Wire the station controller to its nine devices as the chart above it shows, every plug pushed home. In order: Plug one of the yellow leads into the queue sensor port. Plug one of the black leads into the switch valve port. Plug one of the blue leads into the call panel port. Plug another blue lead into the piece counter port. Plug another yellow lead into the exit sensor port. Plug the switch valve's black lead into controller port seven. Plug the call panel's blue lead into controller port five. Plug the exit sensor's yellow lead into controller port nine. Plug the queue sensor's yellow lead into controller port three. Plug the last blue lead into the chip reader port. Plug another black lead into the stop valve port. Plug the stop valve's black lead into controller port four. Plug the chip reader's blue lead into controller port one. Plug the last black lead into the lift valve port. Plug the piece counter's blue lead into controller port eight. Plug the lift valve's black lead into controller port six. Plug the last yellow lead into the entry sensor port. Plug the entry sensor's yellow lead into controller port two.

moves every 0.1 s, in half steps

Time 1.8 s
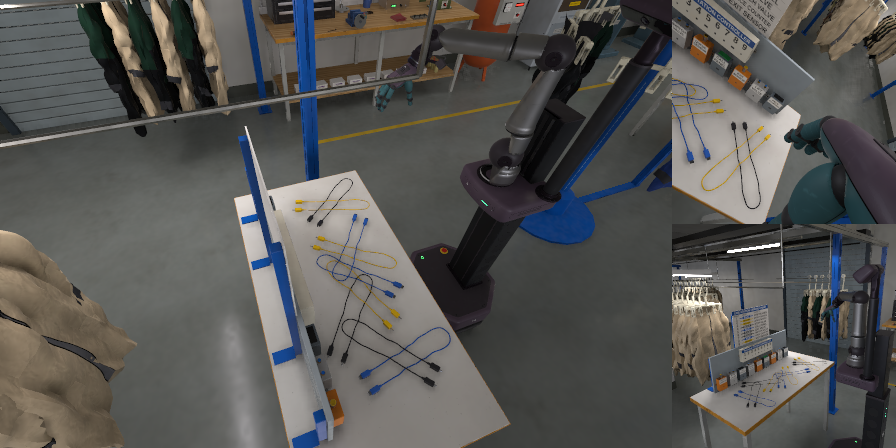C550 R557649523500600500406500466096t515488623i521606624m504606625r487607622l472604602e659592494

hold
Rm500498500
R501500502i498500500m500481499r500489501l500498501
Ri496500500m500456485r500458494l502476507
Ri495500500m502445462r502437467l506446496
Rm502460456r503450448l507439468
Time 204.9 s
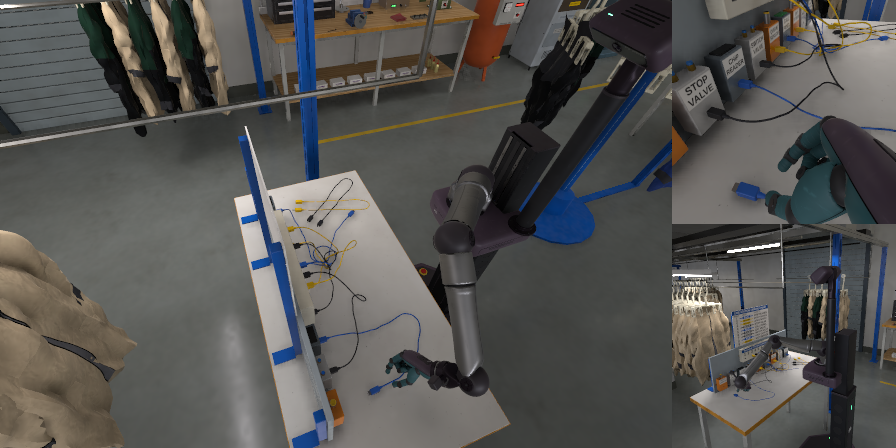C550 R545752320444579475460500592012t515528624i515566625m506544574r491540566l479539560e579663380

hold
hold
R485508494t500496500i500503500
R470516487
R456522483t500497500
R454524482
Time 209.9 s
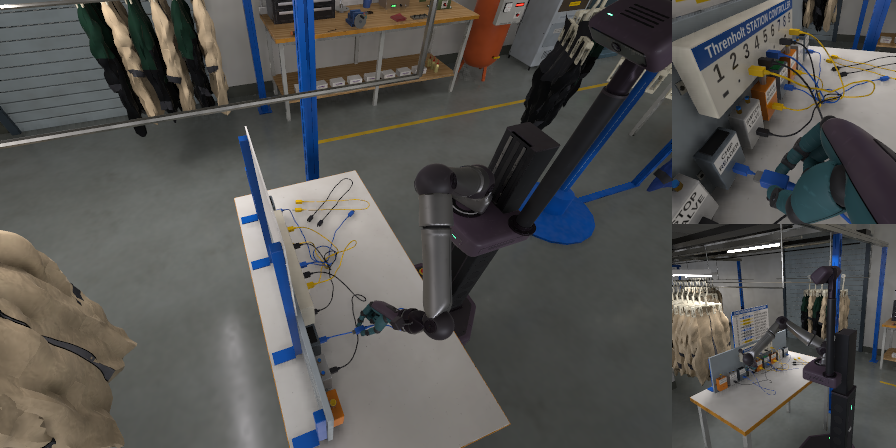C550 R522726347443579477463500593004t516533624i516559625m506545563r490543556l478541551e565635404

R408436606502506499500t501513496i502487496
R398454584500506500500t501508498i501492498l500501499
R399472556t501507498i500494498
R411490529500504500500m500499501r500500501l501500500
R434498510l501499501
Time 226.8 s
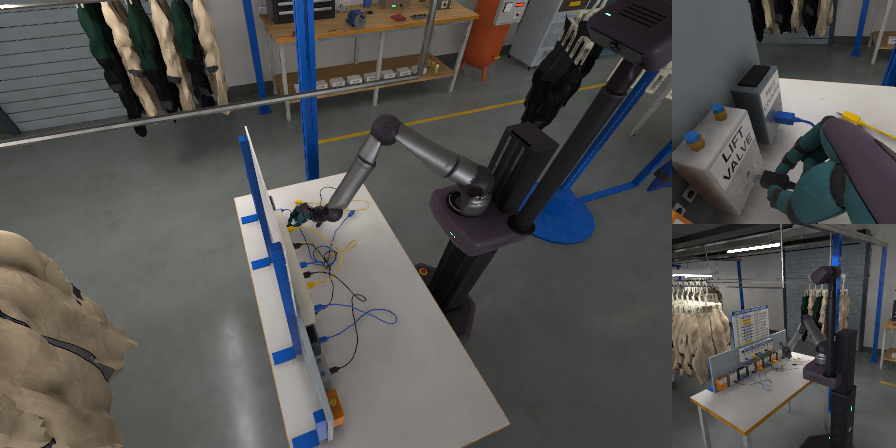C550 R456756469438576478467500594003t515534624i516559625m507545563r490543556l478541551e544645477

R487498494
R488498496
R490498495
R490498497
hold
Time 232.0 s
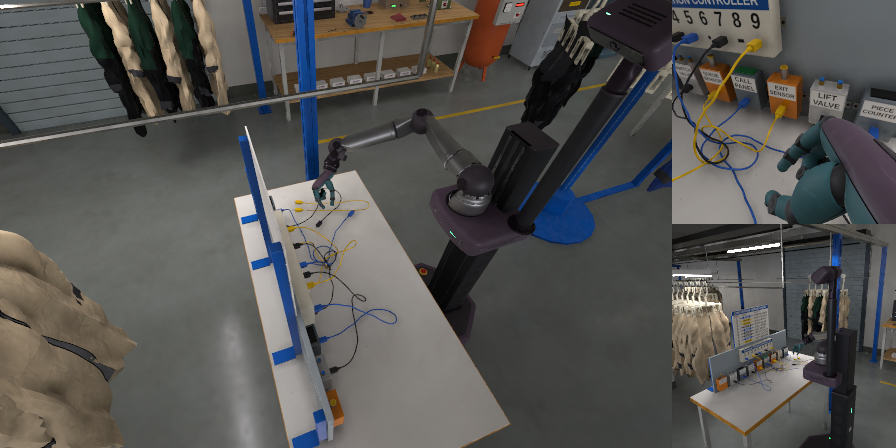C550 R496736481531578446413500450011t516528624i515566626m506543574r490541566l479540559e589674536

R545502508498394501500e399542452
R542506505498394501500e393534442
R539510501498394501500e387528431
R535512498500394500500
R530516496500394500500
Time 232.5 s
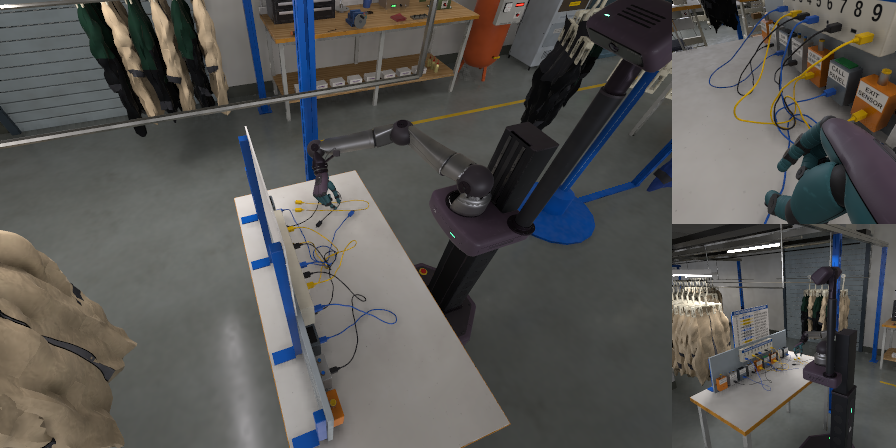C550 R505738483558578479466500406011t516528624i515566626m506543574r490541566l479540559e569680526

R528518495500394500500
R525524493500396500500
R525528492500396500500
R523532492500394500500
R523534494500396500500
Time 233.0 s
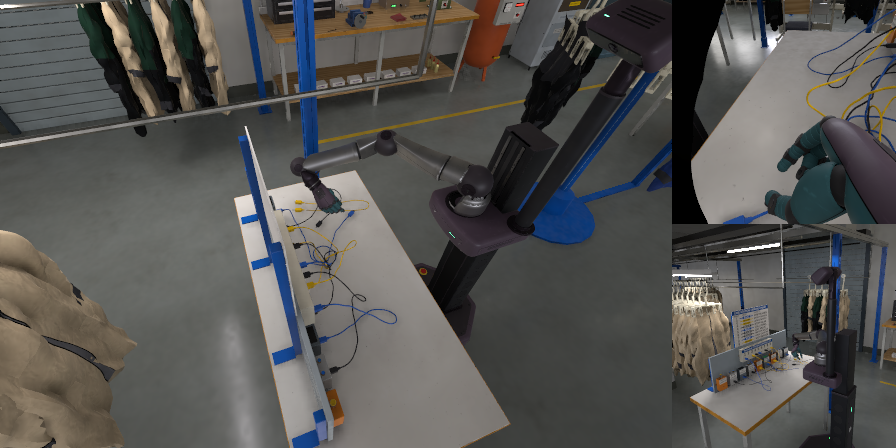C550 R509743484559579518528500404011t516528624i515566626m506543574r490541566l479540559e552681509

R522536497500400500500e438436405
R521536499499410498500e452428409
R521536505499426498500e464440426
R519534512500446500500e477456446
R515526512500466500500e489474468
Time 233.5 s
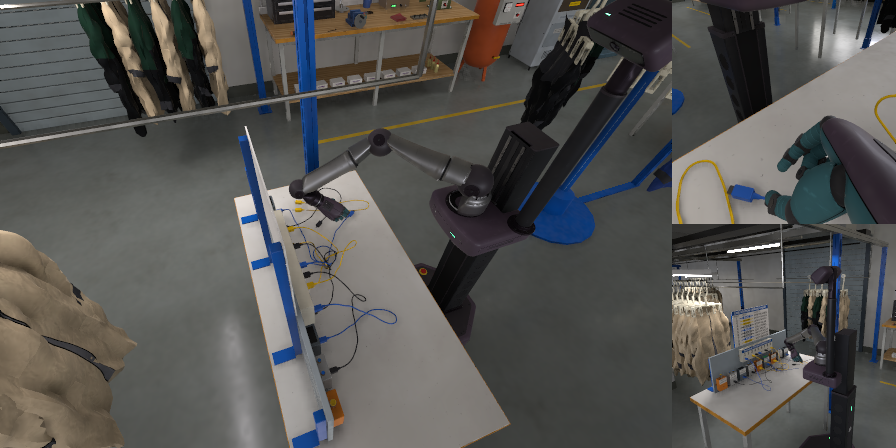C550 R512750486540579547576500435011t516528624i515566626m506543574r490541566l479540559e543669494

hold
hold
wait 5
R504500499
hold
hold
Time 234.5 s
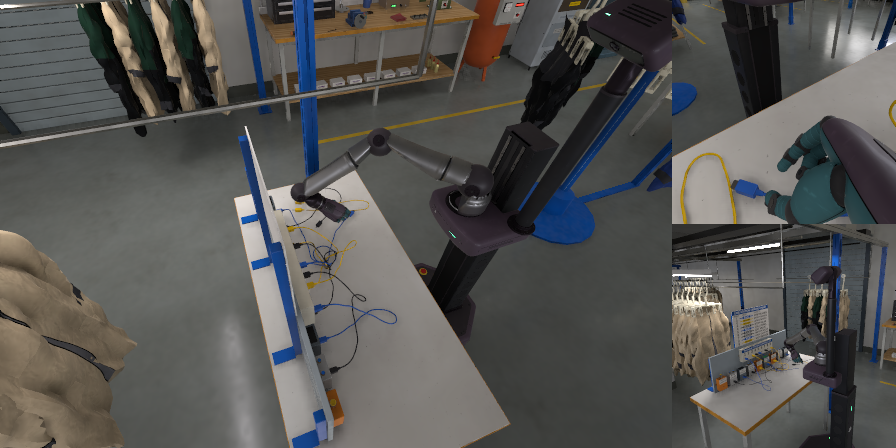C550 R513752487536579550581500441011t516528624i515566626m506543574r490541566l479540559e543668492

R509510507t500496500i500503500
R517520518
R524532528
R528536533500502500500
R529540534
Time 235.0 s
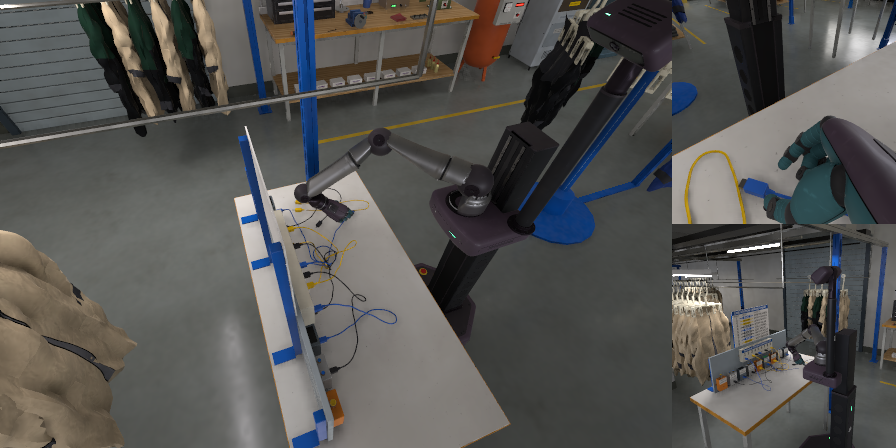C550 R516756490536579550581500441017t515524624i516569626m506543574r490541566l479540559e544669495

R526542531
R522542526
R517538519
R513530513
R509522507
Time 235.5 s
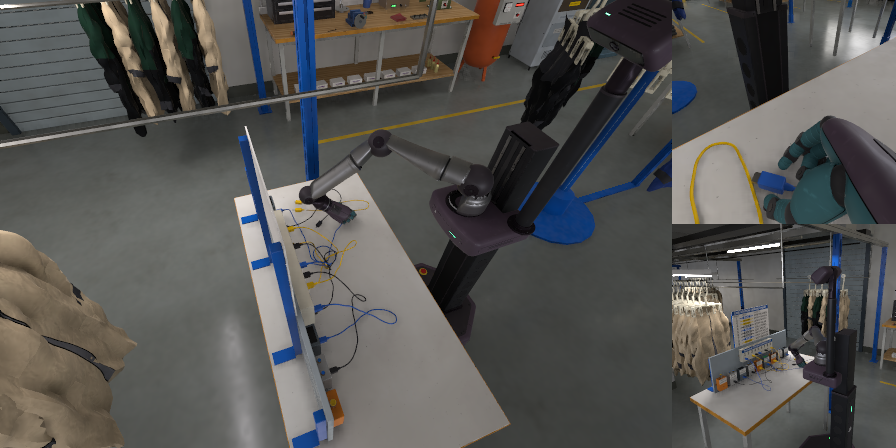C550 R520765495537579549580500441017t515524624i516569626m506543574r490541566l479540559e545673497

hold
hold
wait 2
Rt499500500
Rt499505500i499494500
Ri500494500
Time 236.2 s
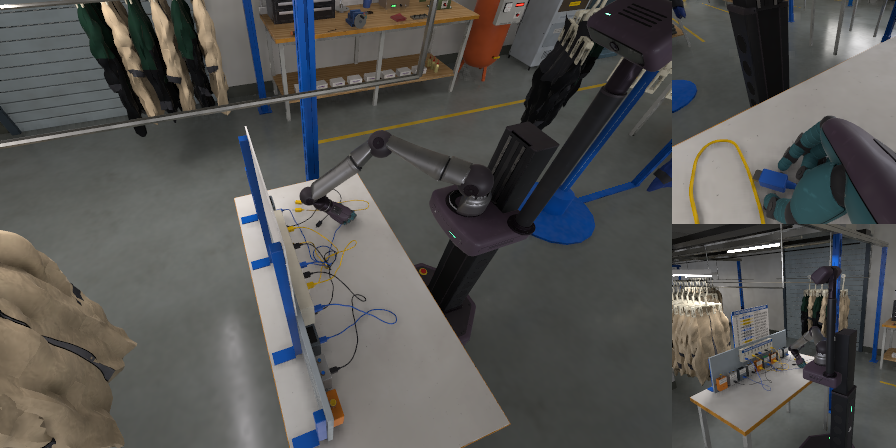C550 R520766496537579550580500441014t515526624i515567626m506543574r490541566l479540559e545673498

Ri500494500
Rt500504500i501493500
Rt500504500i501493500
Rt500504500i501493500
Rt499502500
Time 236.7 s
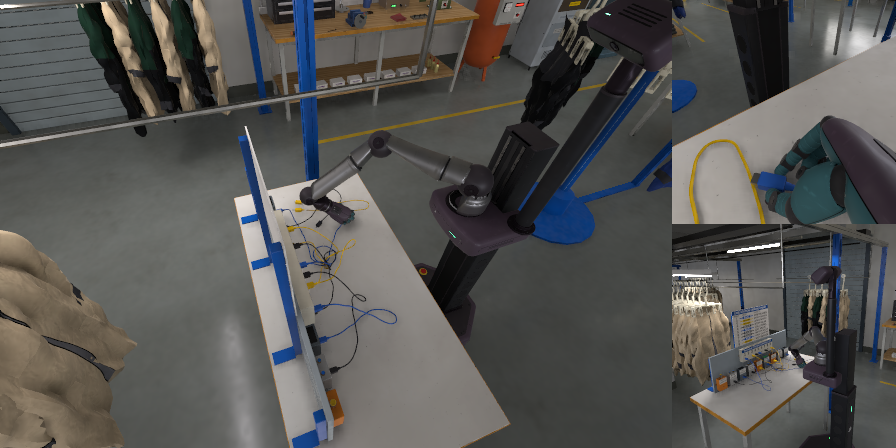C550 R520766496537579550580500441006t516530625i516559626m506543574r490541566l479540559e545673498

Rt500506498i501493497m500500499r500500499
Rt501512496i502488495m500500497r500500497l500500498
Rt501515495i502486494
Rt500509497i501492497m500500497r500500497l501500497
Rt500507498i501493498m500500497r500500497
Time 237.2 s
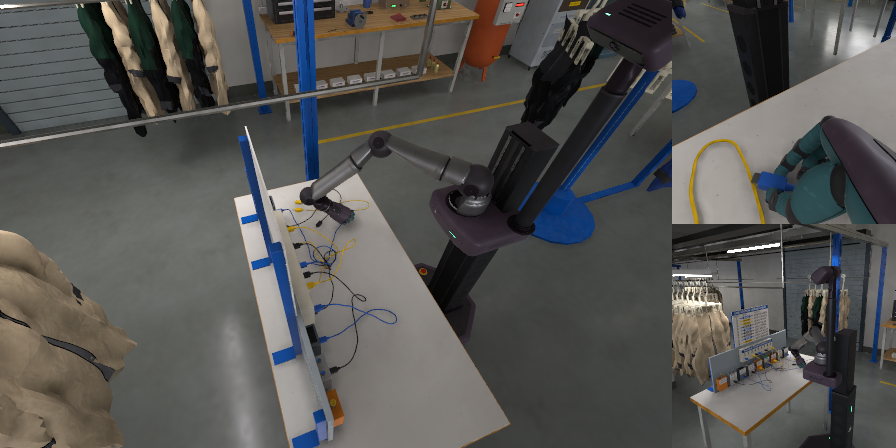C550 R520766496537579550580500441004t516531624i516557626m506543571r490540563l479540556e545674498

Rm500500497l501500498
Ri501493498m500500497r500500497l500500498
Rm500500497l500500498
R502498499
R504484492500506500500m500500497r500501498l500501499
R507460483500516500500
